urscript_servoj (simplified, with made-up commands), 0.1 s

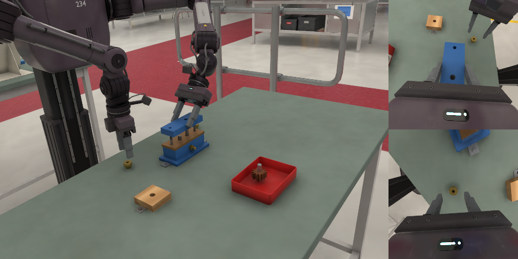R joints 97 17 -120 106 -61 -1 -79, 399 -44 63, 0 0 -100, 97 -25 0, 54. L joints 95 59 -122 105 -29 22 -124, 472 133 114, 7 -68 -73, -99 -10 1, 54. Torso joints 828. Base. Camera 1230 -542 552, -66 63 -42, 71 70 -6
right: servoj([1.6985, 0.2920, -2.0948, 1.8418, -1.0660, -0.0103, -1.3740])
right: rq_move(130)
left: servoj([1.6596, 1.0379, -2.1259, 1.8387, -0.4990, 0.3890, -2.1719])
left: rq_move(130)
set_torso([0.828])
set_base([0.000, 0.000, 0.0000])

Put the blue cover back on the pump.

right: servoj([1.6985, 0.2921, -2.0950, 1.8426, -1.0658, -0.0115, -1.3734])
left: servoj([1.6566, 1.0397, -2.1266, 1.8389, -0.4960, 0.3886, -2.1748])
left: rq_move(154)
set_base([0.000, 0.000, 0.0001])
